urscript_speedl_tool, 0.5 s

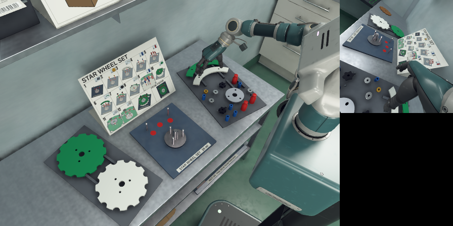R 198 865 897, 1 100 0, -92 1 -38, 96, tips 15 -12 123, 23 106 124, 6 106 125, -10 40 67, -21 39 60. Base. Camera 1812, 0 80 59, 100 -1 0

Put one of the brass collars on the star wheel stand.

speedl(in_tool([-0.002, -0.001, 0.008, 0.00, 0.00, 0.00]), a=5)
rq_move(50)
set_thumb([0.000, 0.024, 0.003])
set_index([0.002, -0.034, 0.001])
set_middle([0.000, -0.027, 0.000])
set_ring([0.000, 0.000, 0.000])
set_little([0.000, 0.000, 0.000])
set_base([0.000, 0.000, 0.000])
